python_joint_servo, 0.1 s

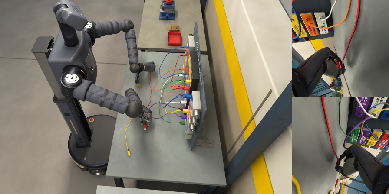R joints 74 16 -127 104 34 -113 88, 438 -210 33, -5 -82 -57, 100 -6 0, 7, tips 15 30 124, 16 60 125, 7 44 74, -10 40 66, -22 39 60. L joints 70 41 -120 109 8 -98 68, 484 319 34, 9 81 -58, -99 12 0, 6, tips 15 -32 125, 16 -61 126, 6 -44 73, -10 -40 65, -21 -39 59. Torso joints 737. Base. Camera 435 -960 1260, 0 62 -78, 100 -1 0
right.servo_j([1.295, 0.288, -2.217, 1.812, 0.591, -1.979, 1.543])
right.gripper.move(0.007)
right.move_thumb(0.015, 0.030, 0.124)
right.move_index(0.016, 0.060, 0.125)
right.move_middle(0.007, 0.044, 0.074)
right.move_ring(-0.010, 0.040, 0.066)
right.move_little(-0.022, 0.039, 0.060)
left.servo_j([1.224, 0.717, -2.102, 1.895, 0.138, -1.715, 1.185])
left.gripper.move(0.006)
left.move_thumb(0.015, -0.032, 0.125)
left.move_index(0.016, -0.061, 0.126)
left.move_middle(0.006, -0.044, 0.073)
left.move_ring(-0.010, -0.040, 0.065)
left.move_little(-0.021, -0.039, 0.059)
torso.move(0.737)
base.move(0.000, 0.000, 0.000)

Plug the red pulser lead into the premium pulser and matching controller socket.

right.servo_j([1.402, 0.292, -2.267, 1.978, 0.645, -2.012, 1.592])
right.gripper.move(0.000)
right.move_thumb(0.017, 0.047, 0.119)
right.move_index(0.019, 0.044, 0.119)
right.move_middle(0.007, 0.044, 0.071)
right.move_ring(-0.010, 0.040, 0.063)
right.move_little(-0.020, 0.039, 0.057)
left.servo_j([1.292, 0.766, -2.121, 2.063, 0.117, -1.765, 1.135])
left.gripper.move(0.000)
left.move_thumb(0.016, -0.041, 0.122)
left.move_index(0.016, -0.053, 0.123)
left.move_middle(0.006, -0.044, 0.070)
left.move_ring(-0.010, -0.040, 0.063)
left.move_little(-0.020, -0.040, 0.056)
